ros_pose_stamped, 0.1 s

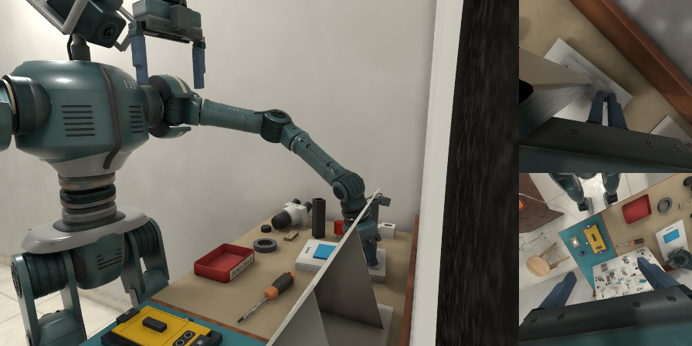R 350 13 482, 0 0 -100, 0 100 0, 110. L 585 425 43, 24 24 -94, 67 -74 -2, 9. Base. Camera 829 -347 418, -61 77 -18, 79 62 -2
right_pose: {position: {x: 0.3504, y: 0.0130, z: 0.4825}, orientation: {x: 0.000, y: -1.000, z: 0.000, w: 0.000}}
right_gripper: {position: 0.1100}
left_pose: {position: {x: 0.5853, y: 0.4254, z: 0.0426}, orientation: {x: -0.921, y: -0.352, z: -0.155, w: 0.069}}
left_gripper: {position: 0.0095}
base: {forward: 0.0000, left: 0.0000, turn_left: 0.000}

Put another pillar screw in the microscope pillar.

right_pose: {position: {x: 0.3510, y: 0.0132, z: 0.4825}, orientation: {x: -0.001, y: -1.000, z: 0.000, w: 0.000}}
left_pose: {position: {x: 0.5853, y: 0.4253, z: 0.0406}, orientation: {x: -0.921, y: -0.352, z: -0.155, w: 0.069}}
left_gripper: {position: 0.0235}
